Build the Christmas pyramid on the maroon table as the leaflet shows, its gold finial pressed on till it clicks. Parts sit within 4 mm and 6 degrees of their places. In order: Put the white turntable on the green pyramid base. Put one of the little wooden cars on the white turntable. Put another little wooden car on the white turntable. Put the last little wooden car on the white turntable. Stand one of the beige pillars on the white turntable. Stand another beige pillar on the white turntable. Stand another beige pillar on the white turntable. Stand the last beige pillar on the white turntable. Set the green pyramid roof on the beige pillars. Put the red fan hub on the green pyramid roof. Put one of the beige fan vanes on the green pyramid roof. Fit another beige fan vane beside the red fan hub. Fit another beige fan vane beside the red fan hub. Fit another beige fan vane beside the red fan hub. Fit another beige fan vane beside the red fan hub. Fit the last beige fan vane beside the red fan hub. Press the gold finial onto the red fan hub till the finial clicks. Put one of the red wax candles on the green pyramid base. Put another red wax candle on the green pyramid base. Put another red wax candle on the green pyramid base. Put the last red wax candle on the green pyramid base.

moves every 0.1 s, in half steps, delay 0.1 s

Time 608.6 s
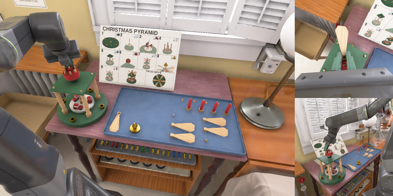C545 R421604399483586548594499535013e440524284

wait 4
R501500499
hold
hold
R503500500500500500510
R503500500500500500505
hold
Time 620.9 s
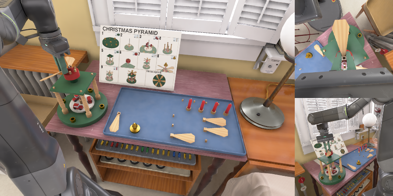C545 R419605388501600493424506565013e433525303

R500502497
hold
hold
R501500499501500501510
R501500499501500501505
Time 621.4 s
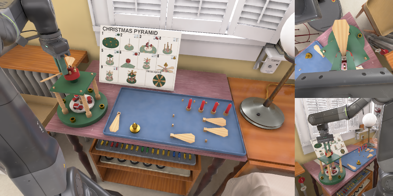C545 R419606388501600493424506565013e433525303

R501498499500500500500
hold
hold
hold
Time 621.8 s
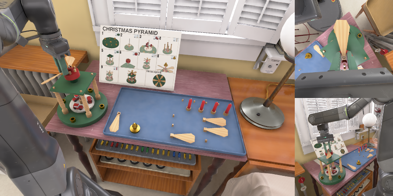C545 R419606388501600493424505565018e433525303

R501494499
R503476500500502500500
R511460497503510500500
R534464490510534502500
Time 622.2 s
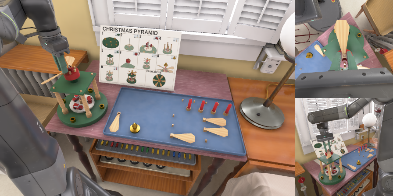C545 R419602388501600493425505566018e433525303

R556476483516556502500
R567492478518570502500
R570508478518574502500
R569520479518576502500
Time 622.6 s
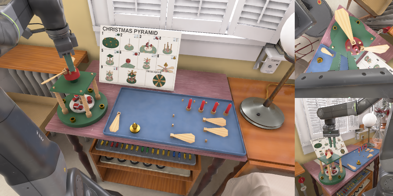C545 R431599384499600505459495591018e438524292

R568526482518576502500
R568530482518576502500
R567532484518576502508
R567534484517576500500
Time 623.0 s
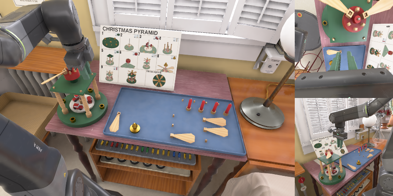C545 R446605381504598518515482597018e440524282

R568534482517576500500
R568534482520576501500
R567534481520576501500
R569536479520576503500
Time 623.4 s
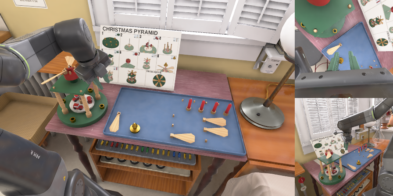C545 R461612377515595526565470570026e440524276

R569536479520576503500
R569534476520576501500
R567534478520576501500
R569536476521576502500
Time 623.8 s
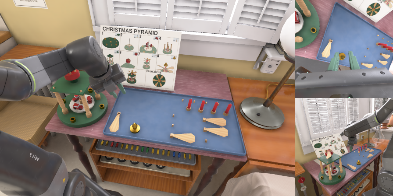C545 R476620372529592527592465520026e438524277

R569536476521576502500
R569536474521576502500
R567536472521576502500
R566536471521576502500
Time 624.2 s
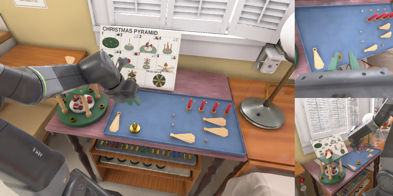C545 R488627368540589523589468469026e438524283

R564536472521576502500
R564536472521576502500
R565538469523576501500
R565540469523576501500
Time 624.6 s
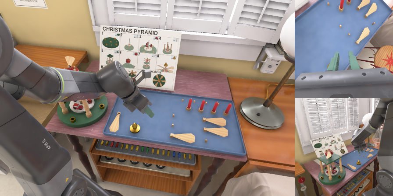C545 R504636361549587509552480417026e441524295

R563540471523576501500
R565544469521574499500
R562548469520568498500
R552548479514546498500
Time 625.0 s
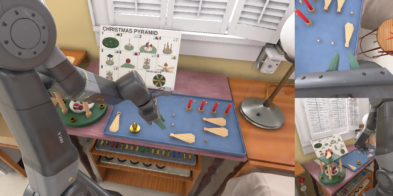C545 R519646354550587496500495400026e450526308

R536542488507524499500
R517524495503510500500
hold
R499498499
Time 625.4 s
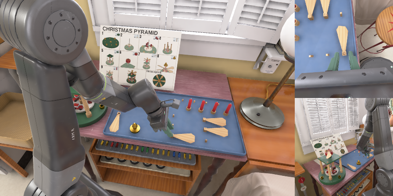C545 R525653352549587491483500402026e458530317

hold
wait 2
R497498500
hold
hold
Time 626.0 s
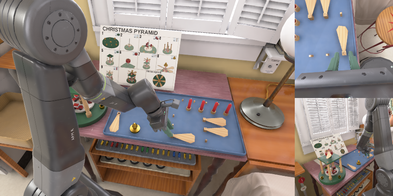C545 R525653352549587492483500401026e458530317

R499500499
R503506497
R507512496
R513522496
R514528498
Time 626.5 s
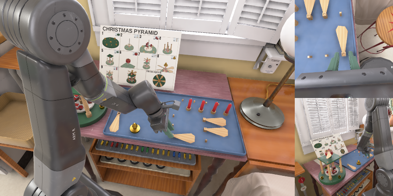C545 R526655351549587492483500401026e459530318

R511520497
hold
hold
R497498500500500500484
hold
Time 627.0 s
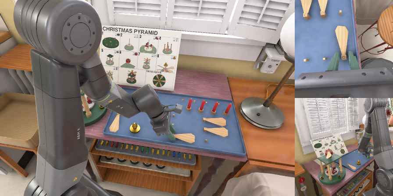C545 R528658351549587492483500401026e463532321

hold
hold
hold
R500500500500498500496
hold
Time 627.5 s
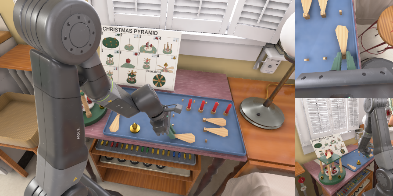C545 R528658351549587491483500401013e463532321

hold
R501494499
R501488499
R500484500
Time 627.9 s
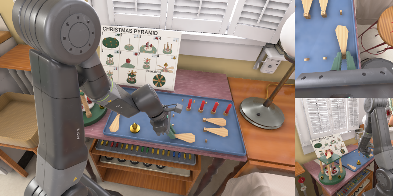C545 R528658351549587492484500401013e463532321

R500482500
R499482499
R499480499
hold
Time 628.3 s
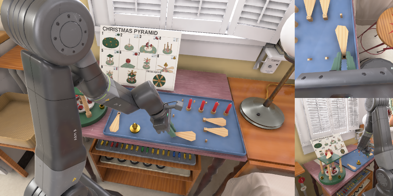C545 R528655351549587492484500401013e461531318

hold
R500500500
hold
R497496500
R490478504500502497500
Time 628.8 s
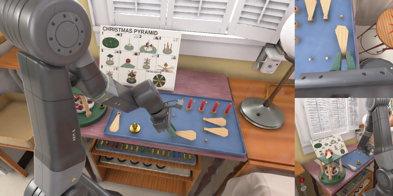C545 R528653351549587492484500401013e460530317

R479458509
R450442520
R423436532499500499500
R407436538499502499500
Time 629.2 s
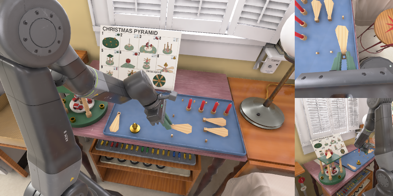C545 R520643355550586491483500401013e453528312

R401440541
R400440542499502499500
R400442542
R400442542500502500500
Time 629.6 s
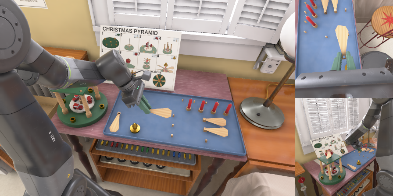C545 R499630364552585490482500402013e443525303

R398440541500502500500
R397442542
R397442542499502499500
R398442541
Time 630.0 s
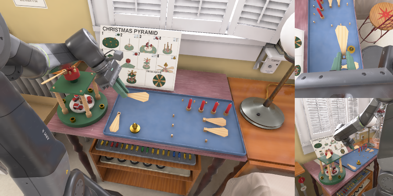C545 R480619372552585490481500402013e439525299

R397442539
R397444539499502499500
R397446539
R397446539
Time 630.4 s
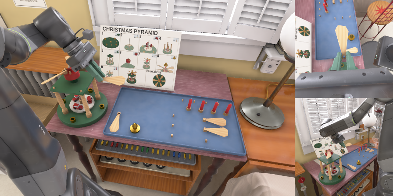C545 R455605381553584488480499402013e435525302

R398450538500500497500
R408462534
R426480529
R457506516
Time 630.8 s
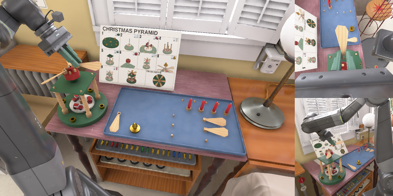C545 R436596388555583489480500402013e429527309

R483524505
R497520500
hold
hold
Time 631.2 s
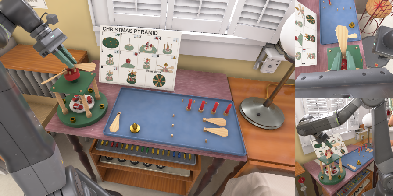C545 R430599391555583488480499402013e425528313

hold
hold
hold
R504500499
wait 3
R501500499499500499500
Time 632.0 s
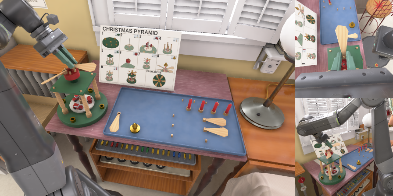C545 R430599391555583488480500402013e426528313

R501504501496500498500
R501508504494498500500
R503510503
R503510497
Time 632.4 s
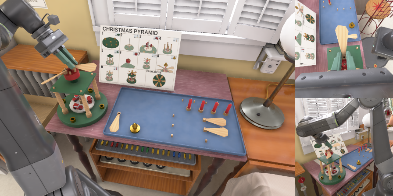C545 R430601392555582486481497402013e425528315

R503510497
R503510497
R503510497
R503508497
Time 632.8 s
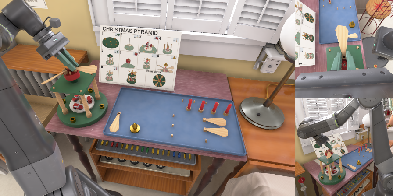C545 R430603391555582486481497402013e425529315

R501504499
R501502499
hold
hold
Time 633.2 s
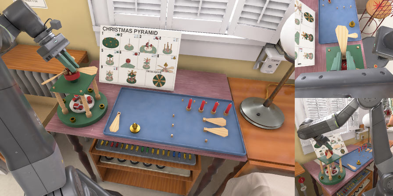C545 R430604391555582486481497402013e424529316

hold
R501498499500500500510
R501498499500500500505
hold
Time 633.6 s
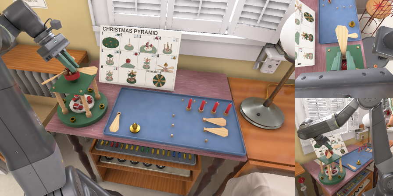C545 R430604391555582486481497402013e424529316

hold
R500496497
R493482501
R490468504
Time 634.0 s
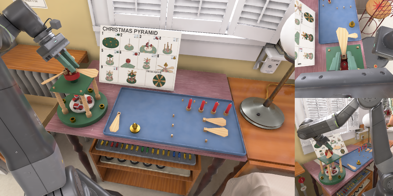C545 R430604391555582486481497402018e424529316

R517464500
R555466497501500501500
R594474494
R618488491
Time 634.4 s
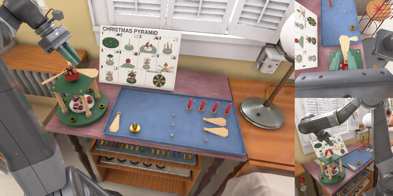C545 R434597392555583487481497402018e427528314

R626506488
R626522485501500501508
R624538485
R622546484501500501500
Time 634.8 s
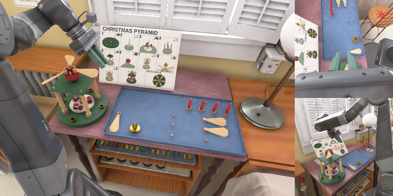C545 R463599389553584487480497402018e434526309

R618552482
R618554482501500501500
R618556482
R617556481501500501500
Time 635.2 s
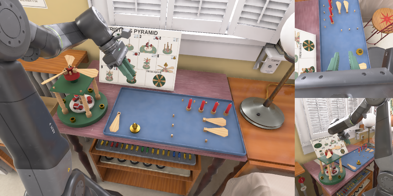C545 R489610386552584487480497402026e439526310

R615556482
R617556481501498501500
R617558481501498501500
R617558481501498501500
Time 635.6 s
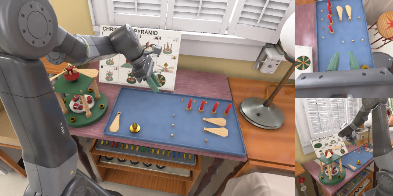C545 R514622382551585488480498402026e447528316

R617556481
R615556479503498500500
R614558481504498502500
R614560481
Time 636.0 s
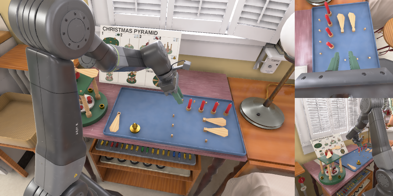C545 R539634378550586489481498402026e459533325

R611560481503498500500
R600560480
R574556485501498499500
R545546493
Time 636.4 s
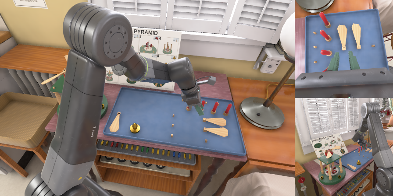C545 R561647374549587491482499402026e475540332

R518526496
R504508499
hold
hold
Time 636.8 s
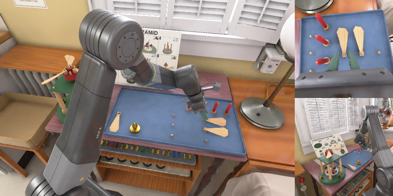C545 R566652373549586491483500401026e481544334

hold
hold
R497498500
hold
R497498500
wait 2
R500504497
R504512496501500501500
R511524495
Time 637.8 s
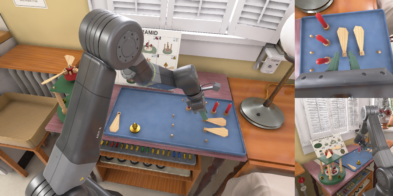C545 R565652373549586491483500401026e481544334

R514528495
R509518497
hold
hold
